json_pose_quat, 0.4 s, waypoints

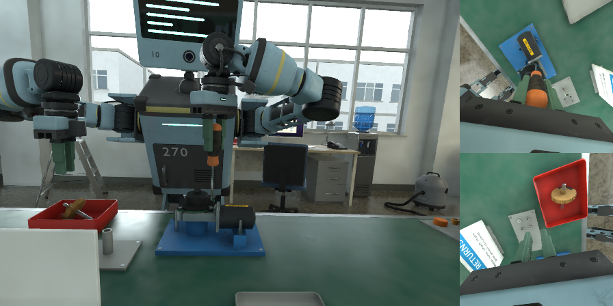R 434 -253 187, 1 0 -100, -100 2 -1, 19. L 446 100 253, -1 1 -100, 74 -68 -1, 29. Base. Camera 995 107 318, -99 6 -15, 5 100 4
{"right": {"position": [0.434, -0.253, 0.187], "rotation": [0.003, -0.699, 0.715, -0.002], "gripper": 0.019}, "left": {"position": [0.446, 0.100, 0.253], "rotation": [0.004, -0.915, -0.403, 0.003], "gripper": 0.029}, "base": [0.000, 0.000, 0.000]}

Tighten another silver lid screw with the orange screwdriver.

{"left": {"position": [0.442, 0.102, 0.253], "rotation": [0.005, -0.627, -0.779, 0.000], "gripper": 0.000}}
